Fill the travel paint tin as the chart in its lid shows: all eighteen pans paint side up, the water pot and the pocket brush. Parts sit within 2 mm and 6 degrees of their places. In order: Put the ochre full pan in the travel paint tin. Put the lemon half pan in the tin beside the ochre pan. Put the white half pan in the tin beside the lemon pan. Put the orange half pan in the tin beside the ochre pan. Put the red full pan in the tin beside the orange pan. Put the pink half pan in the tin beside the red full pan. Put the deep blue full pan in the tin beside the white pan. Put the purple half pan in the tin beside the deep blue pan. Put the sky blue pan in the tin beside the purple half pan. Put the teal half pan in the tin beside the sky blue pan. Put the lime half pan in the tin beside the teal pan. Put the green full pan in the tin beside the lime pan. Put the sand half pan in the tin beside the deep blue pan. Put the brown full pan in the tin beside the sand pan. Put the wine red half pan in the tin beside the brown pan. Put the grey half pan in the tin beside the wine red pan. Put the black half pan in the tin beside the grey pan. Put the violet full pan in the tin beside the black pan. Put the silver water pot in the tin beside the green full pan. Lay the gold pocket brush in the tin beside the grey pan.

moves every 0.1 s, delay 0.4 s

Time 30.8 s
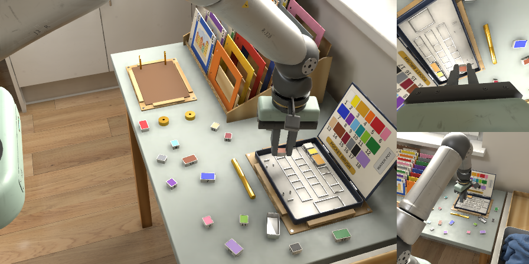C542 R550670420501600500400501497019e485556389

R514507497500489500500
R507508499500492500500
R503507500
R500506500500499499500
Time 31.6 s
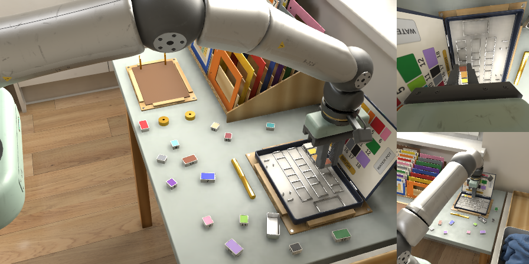C542 R567673416502600500405502469019e491573388

R500503500
R500506499
R500508499
R500507500
hold
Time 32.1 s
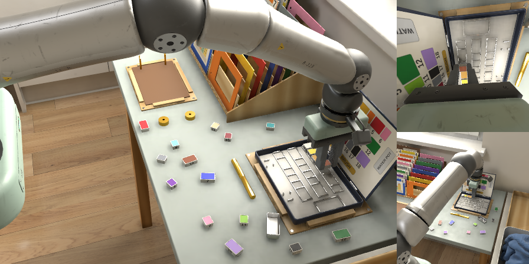C542 R567675416502600500405502469019e491573388

R500502500
hold
hold
R500500500501501500504
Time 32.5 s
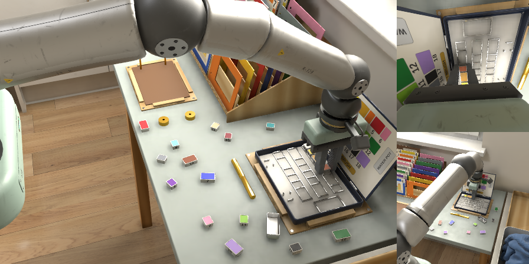C542 R567677416502600500405502469019e492575388

hold
R500499500500500500500
R500494500
R499488500
R493484502
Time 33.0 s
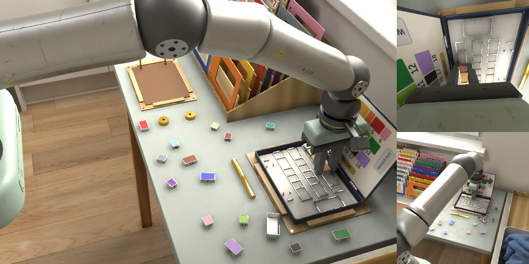C542 R567677416502600501405502470023e492575388

R486484505500500501508
R475490509
R465496514
R456499517
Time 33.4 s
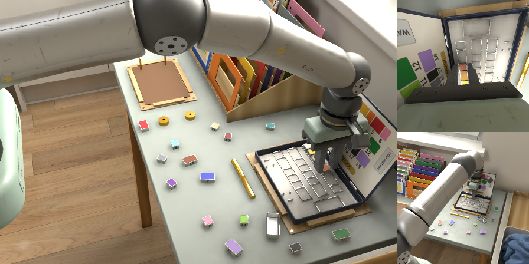C542 R567674416502600501405502470023e491571387

R451500519500499500500
R449500519
R448500520
R449500519
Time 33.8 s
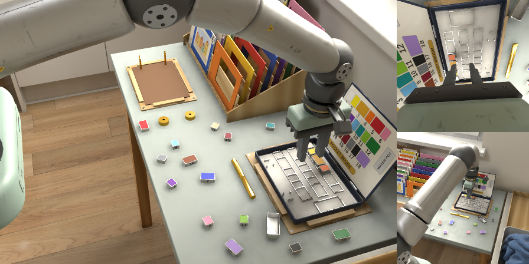C542 R554670421501600501405502470031e486558388

R449500520
R449500520
R449500519499499501500
R450500519
